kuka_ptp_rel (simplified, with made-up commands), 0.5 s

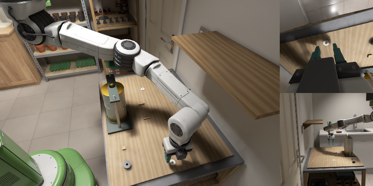R joints 50 77 100 43 -88 -74 28, 481 -614 62, 0 0 -100, -85 53 0, 44. Torso joints 513. Base. Camera 203 -724 658, 50 54 -67, 72 -69 -2

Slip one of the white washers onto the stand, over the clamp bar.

PTP_REL {A1 0.78, A2 -0.96, A3 -0.25, A4 -1.82, A5 0.33, A6 0.61, A7 0.92}
